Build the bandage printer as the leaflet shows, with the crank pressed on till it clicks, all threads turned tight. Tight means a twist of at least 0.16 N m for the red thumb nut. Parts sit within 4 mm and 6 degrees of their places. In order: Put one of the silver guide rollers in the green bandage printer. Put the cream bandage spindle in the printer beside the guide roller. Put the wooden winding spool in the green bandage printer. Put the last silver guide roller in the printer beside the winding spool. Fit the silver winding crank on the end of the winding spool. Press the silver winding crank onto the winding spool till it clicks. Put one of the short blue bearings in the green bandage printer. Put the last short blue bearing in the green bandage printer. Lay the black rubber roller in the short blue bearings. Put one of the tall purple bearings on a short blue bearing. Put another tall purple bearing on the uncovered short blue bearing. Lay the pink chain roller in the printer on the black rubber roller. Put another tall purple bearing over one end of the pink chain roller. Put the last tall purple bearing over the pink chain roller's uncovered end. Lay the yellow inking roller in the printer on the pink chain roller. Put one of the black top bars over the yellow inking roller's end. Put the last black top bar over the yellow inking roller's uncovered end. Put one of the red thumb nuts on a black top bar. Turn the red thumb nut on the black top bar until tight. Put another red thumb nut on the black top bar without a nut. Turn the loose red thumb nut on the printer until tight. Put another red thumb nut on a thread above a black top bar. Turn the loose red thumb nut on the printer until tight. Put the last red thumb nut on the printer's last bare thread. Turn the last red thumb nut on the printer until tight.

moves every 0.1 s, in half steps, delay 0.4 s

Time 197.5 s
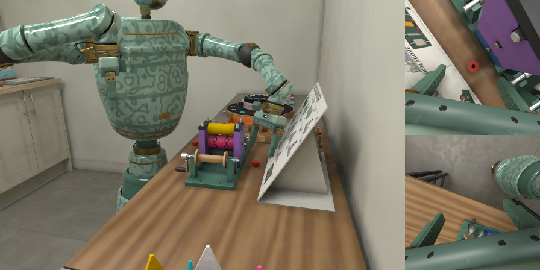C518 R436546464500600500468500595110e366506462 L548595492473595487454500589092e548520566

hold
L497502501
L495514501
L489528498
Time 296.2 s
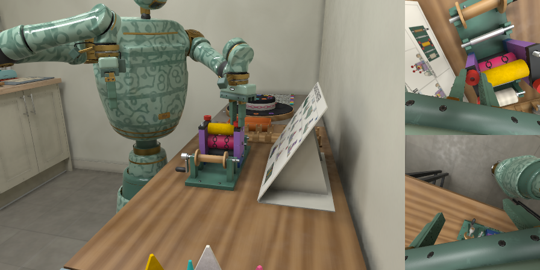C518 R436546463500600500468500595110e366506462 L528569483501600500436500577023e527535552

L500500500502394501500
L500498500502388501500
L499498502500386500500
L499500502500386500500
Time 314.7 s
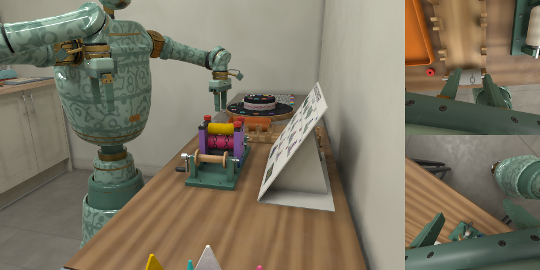C518 R433546454500600500444500583110e365506433 L519577572501600500445501417041e510530646

L503540572501470498500
L501540540501482498500
L501526517
hold
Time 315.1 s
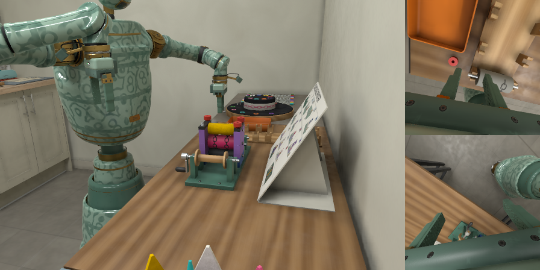C518 R433546454500600500444500583110e365506433 L520585598501600501482501402041e499523666

hold
hold
hold
hold
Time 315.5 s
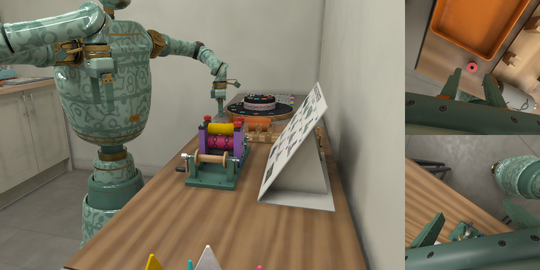C518 R433546454500600500444500583110e365506433 L520593608501600501498501400041e493519673

hold
L499500497
hold
L500498500
hold
L499502502
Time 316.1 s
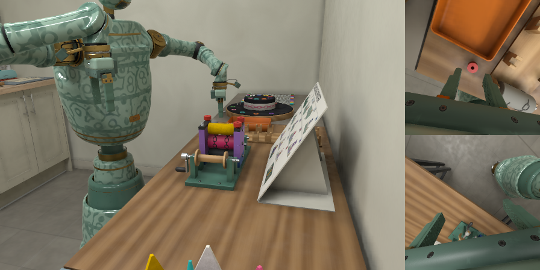C518 R433546454500600500444500583110e365506433 L520593609502600501498501400041e493519673

L497518501499498502500
L496534500
L496544500
L497548501500500500500
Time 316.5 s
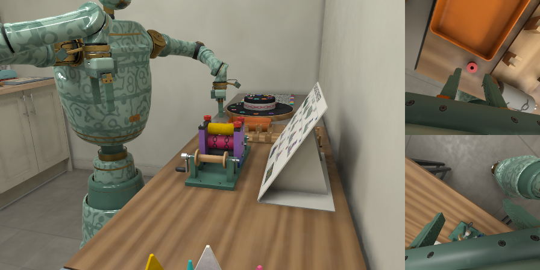C518 R433546454500600500444500583110e365506433 L520593608502600501498501400041e493519672

L497542501
L499532502
L498516499
L500504500
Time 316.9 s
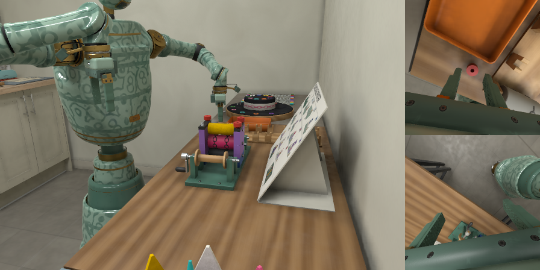C518 R433546454500600500444500583110e365506433 L520599608501600500499500400041e494521672

hold
hold
hold
L499498502500500500479
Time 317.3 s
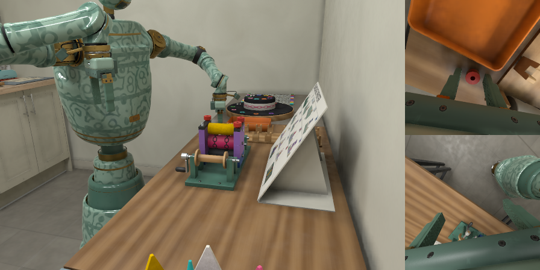C518 R433546454500600500444500583110e365506433 L520607608500600501499501400041e494525670

hold
hold
L500500500
L500496500
L498476499500500500496
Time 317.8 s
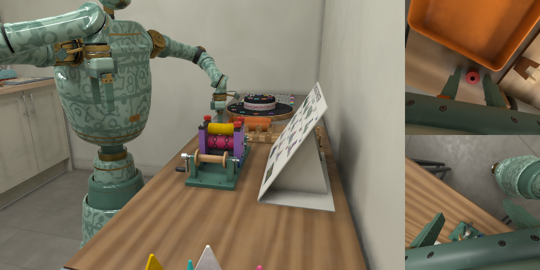C518 R433546454500600500444500583110e365506433 L520607608501600501499501400027e494525670

L499452497500498500500
L498426487500488500500
L495412474502474501500
L489416449501452503500
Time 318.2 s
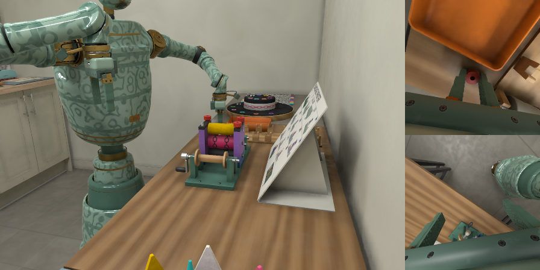C518 R433546454500600500444500583110e365506433 L520606608500600501499501400024e494524670

L487432426499430502500
L485450409500416500500
L483464401500410500500
L481470397500406500500
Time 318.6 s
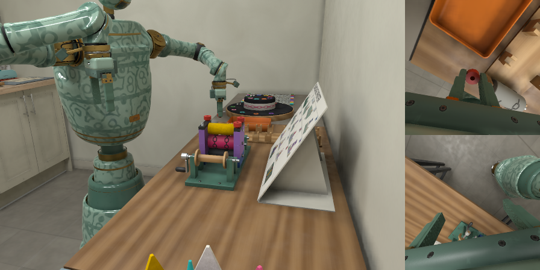C518 R433546454500600500444500583110e365506433 L519590604501600501513501401024e494520671

L480470399499404502500
L482470400499404502500
L482470400500404500500
L482470400500406500500
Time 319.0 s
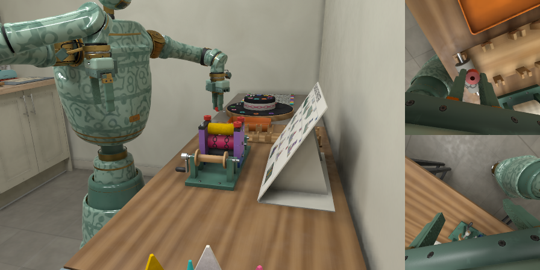C518 R433546454500600500444500583110e365506433 L516580587501600501562500421024e504526658

L482470400498406499500
L482470400498404499500
L480470399497404501500
L480470399497406501500
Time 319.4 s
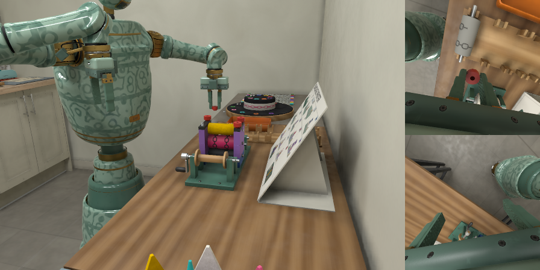C518 R433546454500600500444500583110e365506433 L512573563500600502599500488024e515526637

L482470400499406502500
L482470400500404500500e488456401
L482470400498404499500
L480472399498406499500
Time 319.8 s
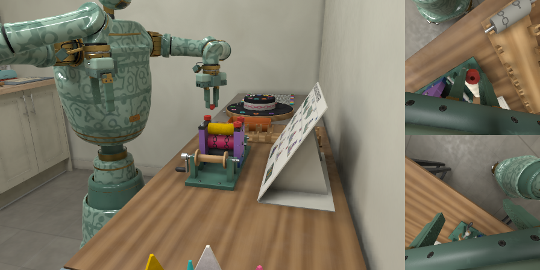C518 R433546454500600500444500583110e365506433 L508567541500600501583499555024e520517614

L482470400497406501500
L482470400497406501500
L482474402498408499500
L485492418498422499500
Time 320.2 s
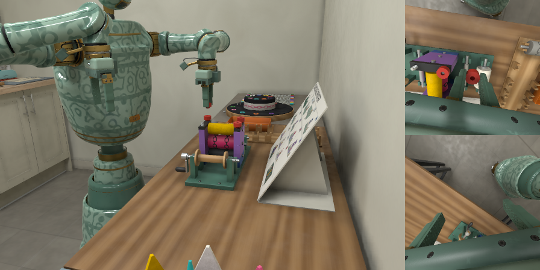C518 R433546454500600500444500583110e365506433 L505561520501600502528498596024e518507592

L489514437497440501500
L494534464497464501500
L497544482497482501500
L499532495
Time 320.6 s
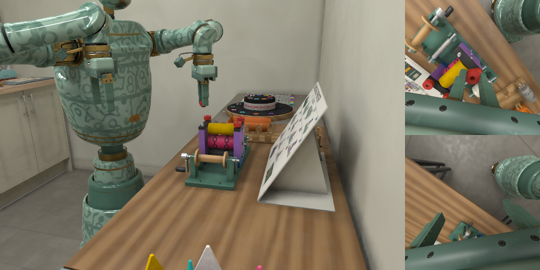C518 R433546454500600500444500583110e365506433 L501555498500600502462498592024e508497572

hold
hold
hold
hold
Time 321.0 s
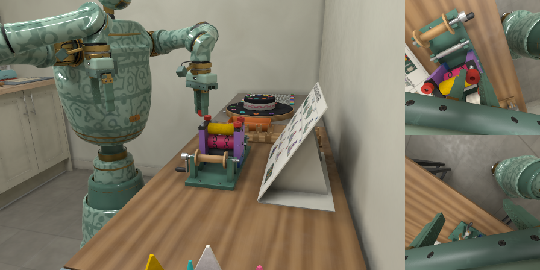C518 R433546454500600500444500583110e365506433 L500562491500600501441499581024e502499563

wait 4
L501508503
L503516502501500498500
L502518501
L500514500
L499514502
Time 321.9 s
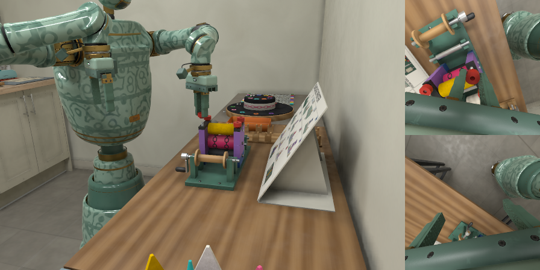C518 R433546454500600500444500583110e365506433 L500563491500600500441500581024e502500563

L501516503
L499510502
hold
hold
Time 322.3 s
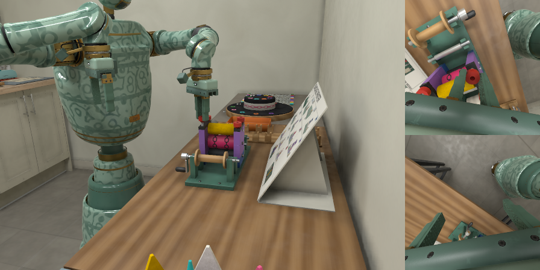C518 R433546454500600500444500583110e365506433 L501566491501600501441500581024e502502563

L501502503500532500500
L501502503500566500500
L501502503500592500500
L501502503500608500500
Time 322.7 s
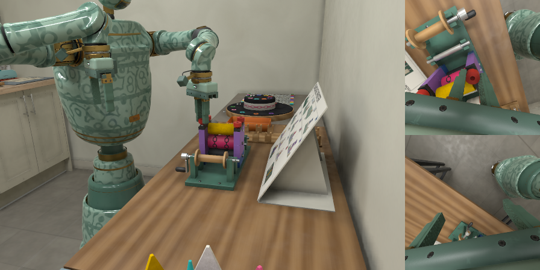C518 R433546454500600500444500583110e365506433 L501568491501600501441500581024e502503563

L501502503500614500500
L501502503500616500500
L501502503500616500500
L501502503500616500500
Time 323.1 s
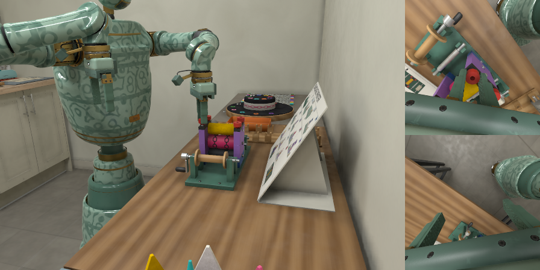C518 R433546454500600500444500583110e365506433 L501568491501600501469500595024e502506563

L502502504500616500500
L502500504501616498500
L502500504501618498500
L502500504501616498500
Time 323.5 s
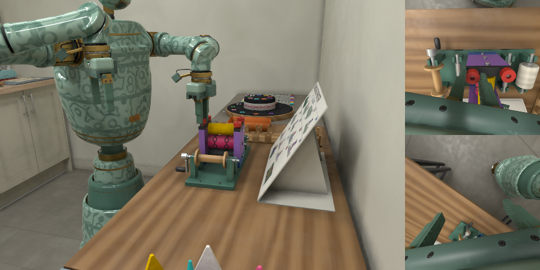C518 R433546454500600500444500583110e365506433 L500568491501600500558499581024e503512563

L502500504501616498500
L502500504501616498500
L502500504500616500500
L502500504500616500500
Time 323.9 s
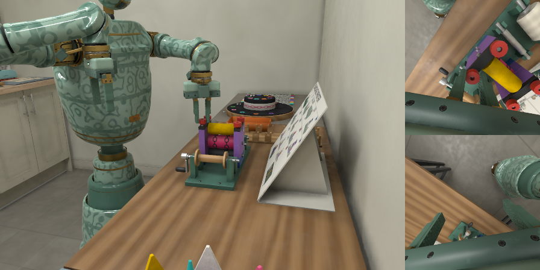C518 R433546453500600500444500583110e365506433 L500568491501600500600499509024e502517563

L504500505501616498500
L504500505501616498500
L504500505499616497500e489528498
L504500505498616499500
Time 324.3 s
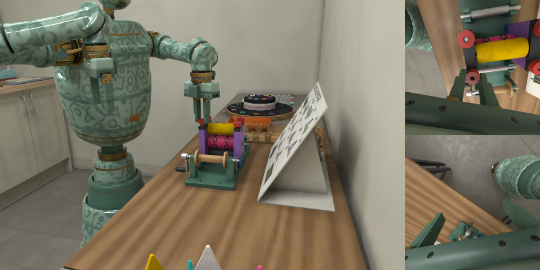C518 R433546453500600500444500583110e365506433 L500569491500600500573500431023e501522563

L505500503500616500500
L505500503501616498500
L505500503501616498500
L505500503501616498500
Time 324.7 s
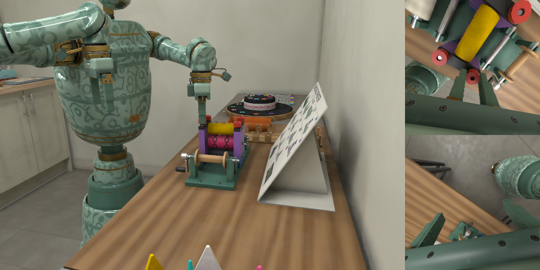C518 R433546453500600500444500583110e365506433 L500569491501600500496500400024e499526562

L505500503499616497500
L505500503498616499500e498508499
L505500503500616500500
L504500505501614498500
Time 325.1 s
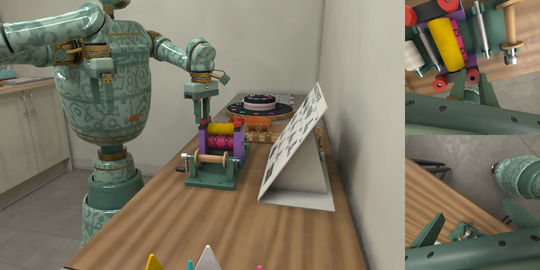C518 R433546454500600500444500583110e365506433 L500569491500600500429501429023e497530561

L504498505499602497500
L504498505501584498500
L505498503500550500500
hold
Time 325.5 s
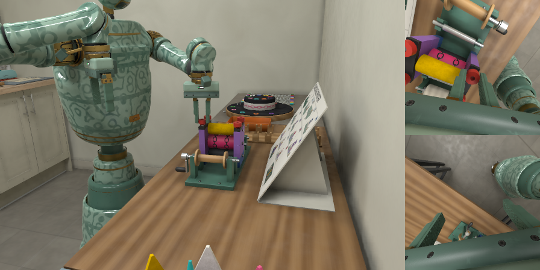C518 R433546454500600500444500583110e365506433 L500569491500600500401500517023e495532561

hold
hold
L504498505501468498510
L504498505501434498500
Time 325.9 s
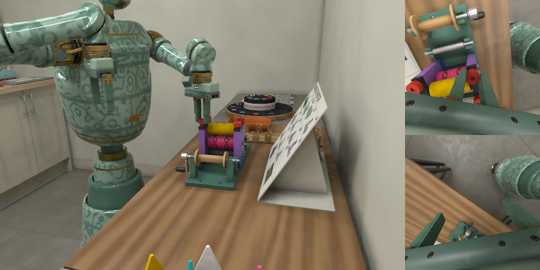C518 R433546453500600500444500583110e365506433 L500569491500600500426500568023e494534560

L501498503500408500500
L500498500500396500500
L498498499500390500500
L500500500500386500500
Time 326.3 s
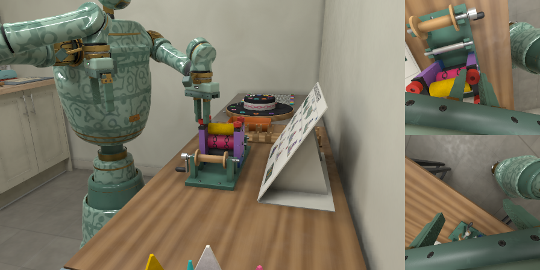C518 R433546453500600500444500583110e365506433 L500569491500600500423500563033e494534561

L499500502500386500500
L499498502500386500500
L499498502500386500500e507486500
L500498500500386500500
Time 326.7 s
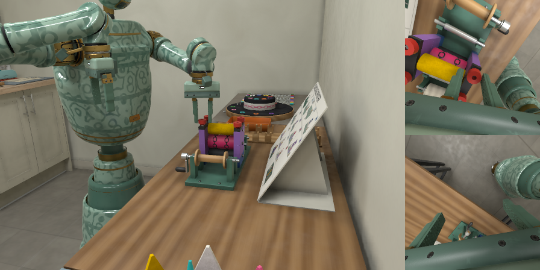C518 R433546454500600500444500583110e365506433 L501569491501600500400501495033e497531562

L500500500500386500500
L499498502500388500500
L499498502500388500500
L499498502500386500500
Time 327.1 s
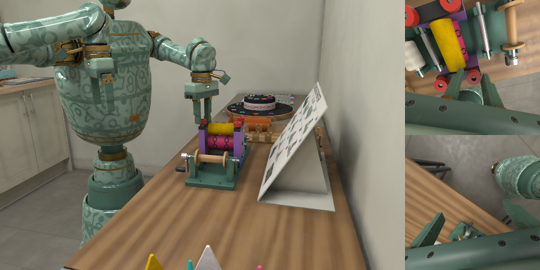C518 R433546454500600500444500583110e365506433 L501569492501600500438501422033e499527563

L500498500500386500500
L500498500500388500500
L497500501499388502500
L497500501499386502500
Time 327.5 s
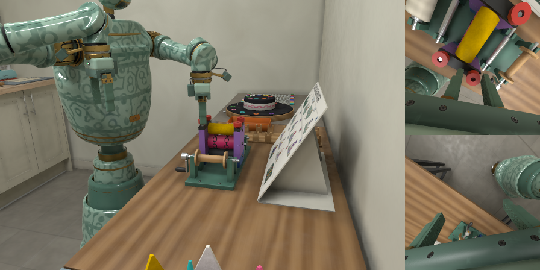C518 R433546454500600500444500583110e365506433 L501569492502600501517500401033e501523563

L499498502500386500500
L500498500500386500500
L500498500500386500500
L499500502500388500500
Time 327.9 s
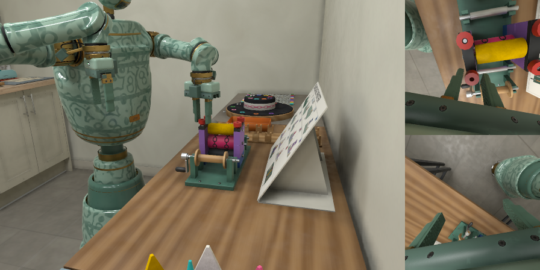C518 R433546454500600500444500583110e365506433 L501569491501600501585499447033e502518563

L497498501500388500500
L499498502500390500500
L499498502499402502500
L500498500499420502500
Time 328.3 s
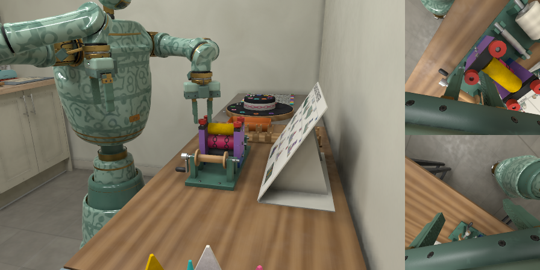C518 R433546454500600500444500583110e365506433 L501569491501600501596499528033e502513563

L500500500500452500500
hold
hold
L499498502
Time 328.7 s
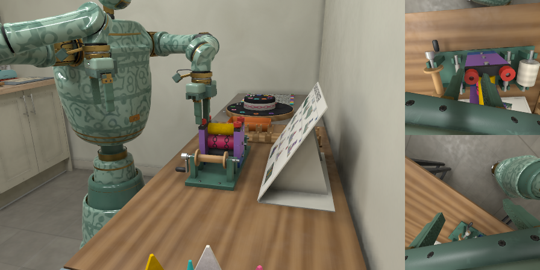C518 R433546454500600500444500583110e365506433 L501569492501600501554499584033e503508563

L499498502500502500487
L499498502500504500500
L499500502500514500500
L501498503500540500500
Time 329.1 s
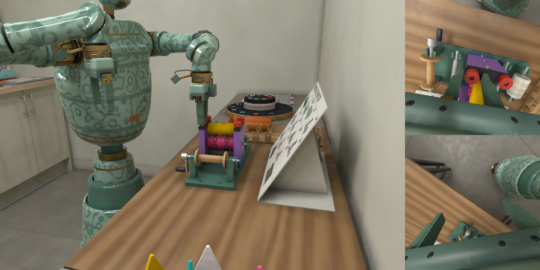C518 R433546454500600500444500583110e365506433 L501569491501600501528499596033e502507563

L501498503500570500500
L501498503500592500495
L501498503500606500500
L501498503500612500500
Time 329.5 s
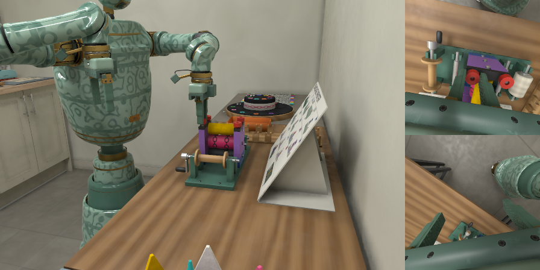C518 R433546453500600500444500583110e365506433 L500569491500600501535499594025e503507563

L501498503500612500500
L501498503500612500500
L501498503500612500500
L501498503500610500500
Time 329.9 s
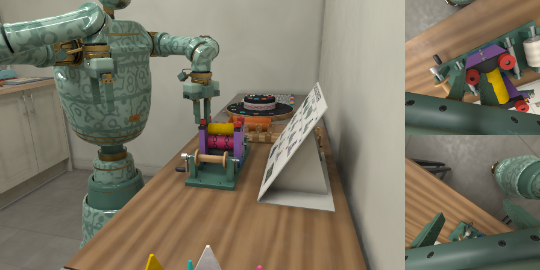C518 R433546453500600500444500583110e365506433 L500569491501600501587499549025e503512563

L501498503500610500500
L501498503500612500500
L501498503500612500500
L501498503500612500500
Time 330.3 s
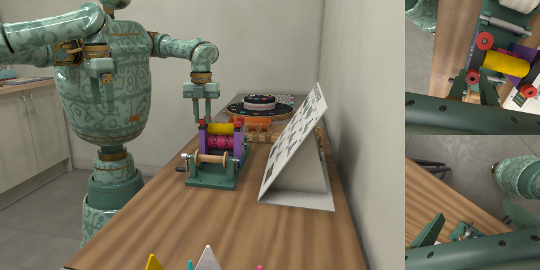C518 R433546453500600500444500583110e365506433 L500569491501600501598499478025e502517563

L501498503500612500500
L501498503500612500500
L501498503500612500500
L501498503500610500500
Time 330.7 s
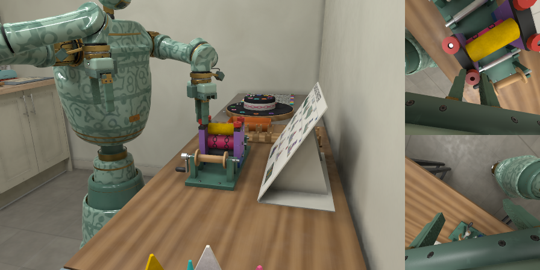C518 R433546453500600500444500583110e365506433 L500569491501600501541500409025e501521563

L501498503500610500500
L501498503500612500500
L501498503498612499500
L501498503498612499500
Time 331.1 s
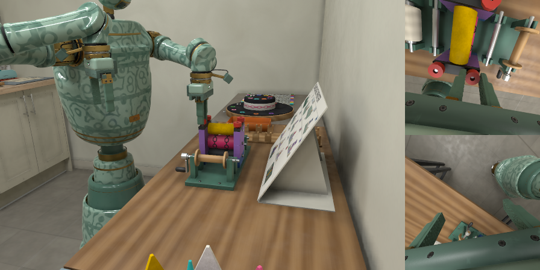C518 R433546453500600500444500583110e365506433 L500569491501600501461501408025e499526562

L501498503500612500500
L501498503500612500500
L501498503500608500500
L501498503500596500500e485516493
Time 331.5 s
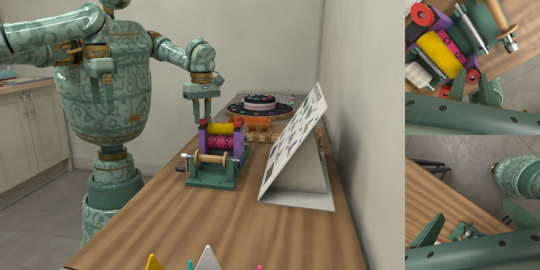C518 R433546453500600500444500583110e365506433 L500569491501600500410501457025e497529562

L501498503501578498500
L501498503501546498500
hold
L501498503500502500500
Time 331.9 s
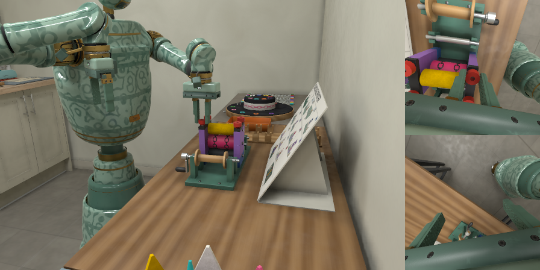C518 R433546453500600500444500583110e365506433 L500569491500600500411500545025e495533561

hold
L501498503500494500510
L502498501500468500508
L502498501500436500500
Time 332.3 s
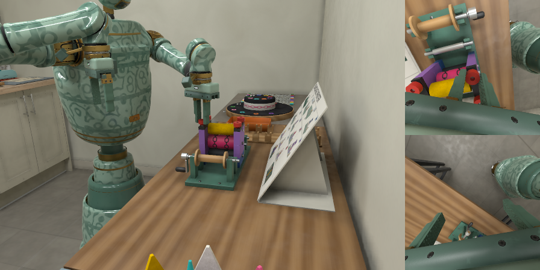C518 R433546453500600500444500583110e365506433 L500569491501600501427500568025e493534560

L499500502500410500500
L499500502500394500500
L497498501500388500500
L498498499500386500500
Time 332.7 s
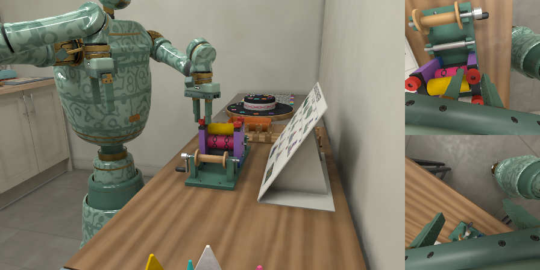C518 R433546454500600500444500583110e365506433 L500569491500600500417500556033e494534560

L500498500500386500500
L499498502500386500500
L499498502500386500500
L500498500500388500500
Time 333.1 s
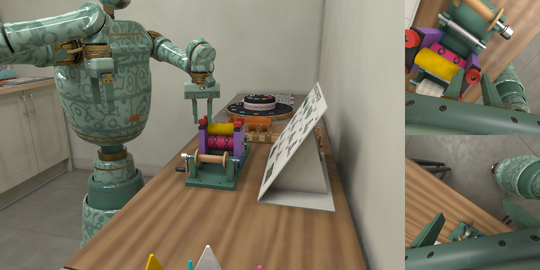C518 R433546454500600500444500583110e365506433 L500569491501600500402501482033e496531562

L500500500500388500500
L500500500500386500500e506488501
L499498502500386500500
L499498502500386500500
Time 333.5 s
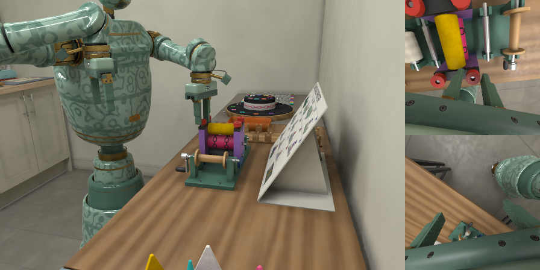C518 R433546454500600500444500583110e365506433 L500569491501600500449501414033e499527562

L499498502500386500500
L499498502500386500500
L500498500499388502500
L500498500499386502500
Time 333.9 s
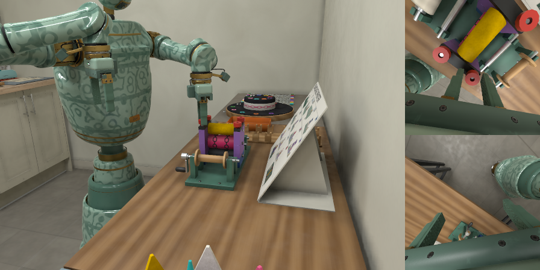C518 R433546454500600500444500583110e365506433 L501569491502600501530500405033e500523563

L499500502500386500500
L499498502500386500500
L498498499500386500500
L500498500500386500500
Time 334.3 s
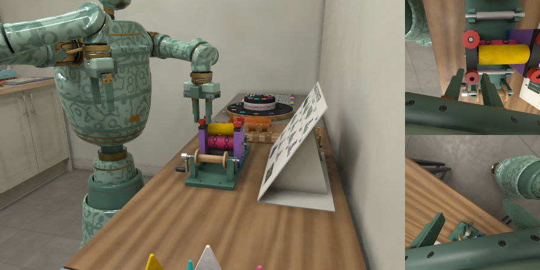C518 R433546454500600500444500583110e365506433 L501569491501600501591499459033e502519563

L499500502500388500500
L499500502500390500500
L499498502500402500500
L500498500500420500500
